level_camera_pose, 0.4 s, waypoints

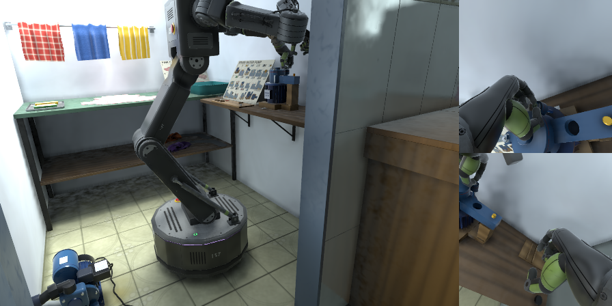R 323 -10 1332, 0 100 0, 87 0 50, 23, tips 17 21 106, 17 73 107, 6 44 74, -10 40 66, -21 39 60. L 321 58 1621, -1 100 1, -72 0 -70, 1, tips 18 -35 106, 18 -58 107, 7 -44 66, -9 -40 59, -21 -40 54. Base. Camera 1027, -1 32 95, 100 3 0
R581498583500600500587500550023t500500500i500500500m500500500r500500500l500500500 L580515655499600501428500430001t500500500i500500500m500500500r500500500l500500500 B500500500

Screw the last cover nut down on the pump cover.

R581498583500600500587500550024i500501500 L580514656500600501403500475001t500502500i500499500
